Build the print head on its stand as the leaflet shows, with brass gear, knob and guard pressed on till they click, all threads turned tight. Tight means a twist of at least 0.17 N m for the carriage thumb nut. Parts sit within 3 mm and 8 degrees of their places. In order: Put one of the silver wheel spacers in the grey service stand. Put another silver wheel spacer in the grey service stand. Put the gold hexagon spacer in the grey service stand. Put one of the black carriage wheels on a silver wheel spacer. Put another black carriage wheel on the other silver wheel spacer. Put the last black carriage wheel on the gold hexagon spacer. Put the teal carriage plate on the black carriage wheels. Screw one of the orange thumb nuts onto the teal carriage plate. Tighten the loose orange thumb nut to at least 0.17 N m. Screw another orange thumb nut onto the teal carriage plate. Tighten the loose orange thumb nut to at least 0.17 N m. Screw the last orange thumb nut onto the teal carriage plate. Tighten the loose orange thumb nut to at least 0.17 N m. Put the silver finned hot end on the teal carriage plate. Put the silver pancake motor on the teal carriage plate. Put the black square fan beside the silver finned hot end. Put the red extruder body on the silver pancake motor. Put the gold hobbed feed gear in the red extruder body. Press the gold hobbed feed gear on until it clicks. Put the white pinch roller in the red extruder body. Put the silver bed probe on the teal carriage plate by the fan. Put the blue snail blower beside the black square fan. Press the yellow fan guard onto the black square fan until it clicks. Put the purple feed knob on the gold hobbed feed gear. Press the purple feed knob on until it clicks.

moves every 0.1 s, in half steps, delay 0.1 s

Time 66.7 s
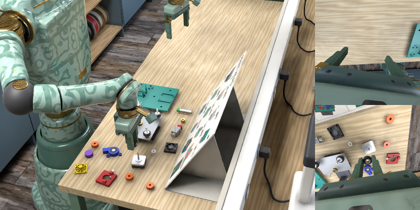C538 R464747520500600499466499406024e401677492 L506731663500600500440500420110e472672727

R508494602
R508494600
R507494592
R507496579
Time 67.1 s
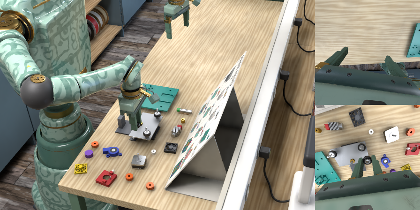C538 R466746541500600499466499406024e413677498 L506731663500600500440500420110e472672727

R505502559502500500500
R501508538
R500506518
hold
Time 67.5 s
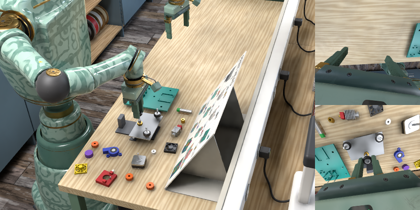C538 R467747552499600499466499406024e418677502 L506731663500600500440500420110e472672727

R500500500
hold
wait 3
R498500500
R498504500
